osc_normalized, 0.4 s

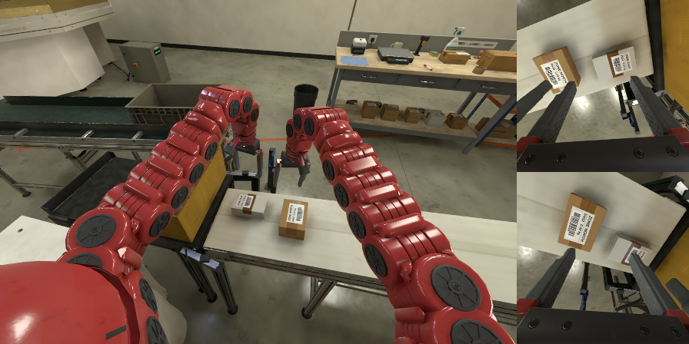R 677 41 292, 1 8 -100, -30 95 7, 80. L 676 186 323, 2 -3 -100, 20 98 -3, 80. Camera 165 21 851, 69 17 -71, 24 -97 0

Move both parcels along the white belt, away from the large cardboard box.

[0.069, 0.094, -0.404, 0.084, -0.097, 0.427, -1.00, 0.104, 0.082, -0.335, -0.001, -0.092, -0.326, -0.40]
